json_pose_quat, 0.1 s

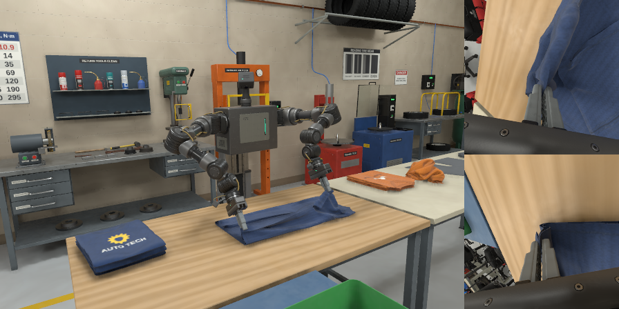R 617 -422 65, 61 -3 -79, -79 5 -61, 4. L 606 98 129, 49 6 -87, -87 -10 -49, 4. Base. Camera 1669 -1125 621, -83 52 -19, 54 84 -3
{"right": {"position": [0.617, -0.422, 0.065], "rotation": [0.225, -0.649, 0.688, -0.235], "gripper": 0.004}, "left": {"position": [0.606, 0.098, 0.129], "rotation": [0.190, -0.724, 0.642, -0.167], "gripper": 0.004}, "base": [0.000, 0.000, 0.000]}

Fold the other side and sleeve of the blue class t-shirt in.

{"right": {"position": [0.610, -0.423, 0.062], "rotation": [0.242, -0.643, 0.681, -0.254], "gripper": 0.000}, "left": {"position": [0.586, 0.099, 0.120], "rotation": [0.209, -0.737, 0.620, -0.173], "gripper": 0.002}}
